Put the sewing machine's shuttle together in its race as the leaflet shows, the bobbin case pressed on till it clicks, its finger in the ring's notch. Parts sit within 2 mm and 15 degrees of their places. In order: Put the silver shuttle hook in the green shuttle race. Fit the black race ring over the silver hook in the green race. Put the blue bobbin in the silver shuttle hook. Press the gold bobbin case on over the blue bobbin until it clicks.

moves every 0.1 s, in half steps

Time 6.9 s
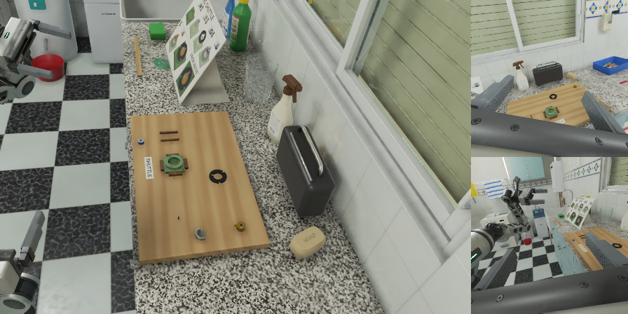C545 R418641351495507600600492505110e379695283 L410631460599511489486535407110e353686504

hold
B504500502
B514500506
B529500511
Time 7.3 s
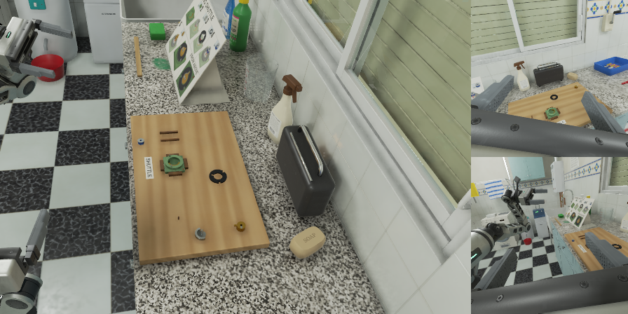C545 R421641352494507600599491506110e382695283 L412631460599511491487535407110e355686504

B543501516
B553501520
B559501523
B562501524
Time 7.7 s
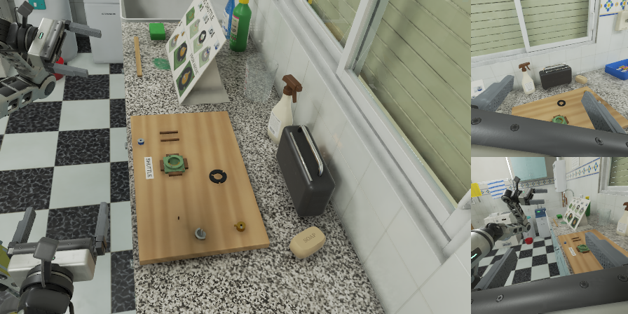C545 R446641358488507599599492512110e408695286 L431631465599511497493535407110e368686505

B560501524
R501500502 B554501522
B545501518
B534501513
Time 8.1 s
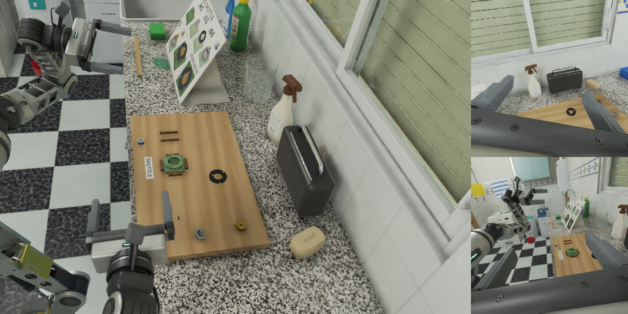C545 R469641365482507598598492519110e437695292 L448631472599511503499535406110e384686508

B520501508
hold
R495498498
hold
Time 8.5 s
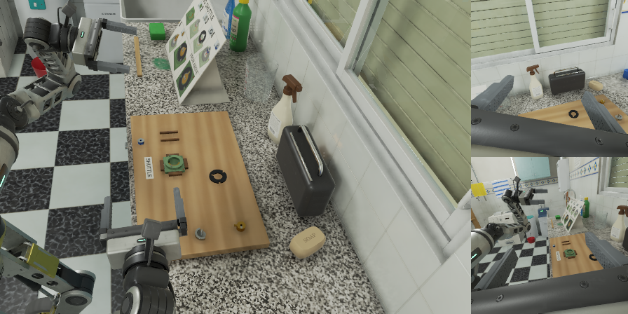C545 R472641366481507598598492519110e444695293 L449631473599511504500535406110e387686509

hold
hold
hold
hold
hold
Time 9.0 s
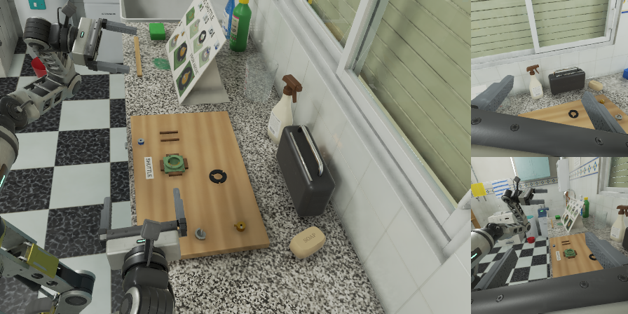C545 R472641366481507598598492519110e443695293 L450631473599511504500535406110e387686508

L504502500496500502500
L510506498493502503500
L514510498488504503500e515510493
L520514495483504506500e523512492
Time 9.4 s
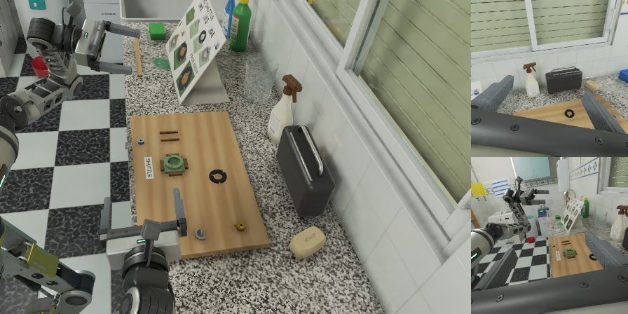C545 R472641366481507598598492519110e444695293 L452633472599513501497529404110e388687508

L526518495480504509500e525512493
L533522489476506511500e524510491
L536526483475506512500e530510488
L541528479472508515500e535510486
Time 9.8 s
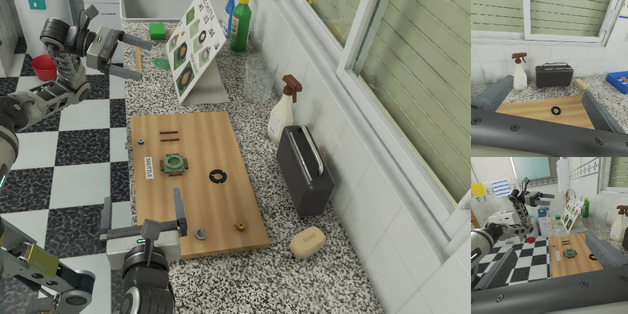C545 R472641366481507598598492519110e444695293 L459638470598521494492511401110e394689506

L546530472470508516500e541510483
L549534464469508519500e544508482
L551536454468508521500e546506481
L554538444469510523500e552504474
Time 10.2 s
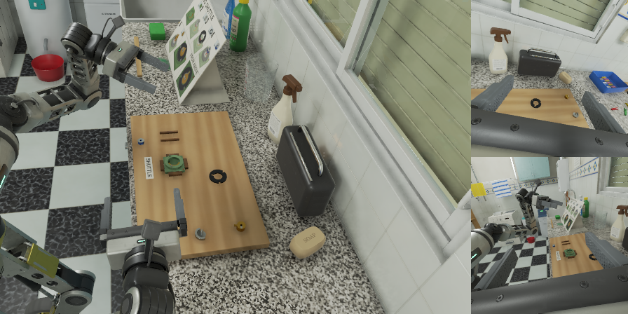C545 R472641366481507598598492519110e444695293 L470645461593532482486486402110e403691502

L554540435471510527500e555502472
L553542425473508528500
L550544417478506528500
L546546408481506531500e558488464
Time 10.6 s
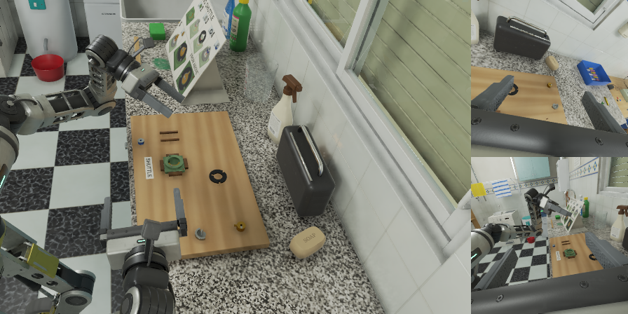C545 R472641366481507598598492519110e444695293 L481654445583546469485465407110e415691495

L540546402484506532500e557480462
L535546400490504531500e557474461
L530548398495500531500e557472456
L524550399500498529500e555466452
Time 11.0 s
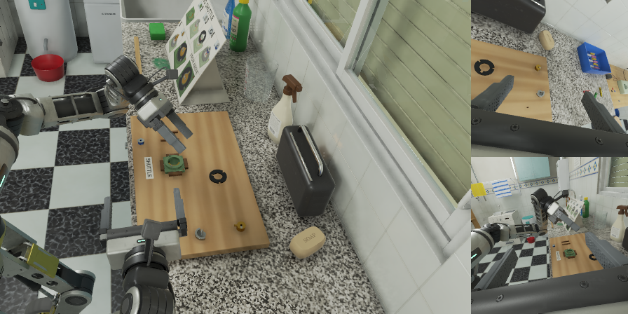C545 R472641366481507598598492519110e444695293 L489664423570562465494456410110e428685487

L517552404505496526500e551464452
L512554411509492524500e546460452
L510554421512490521500e540458453
L507554430517488517500e537456452
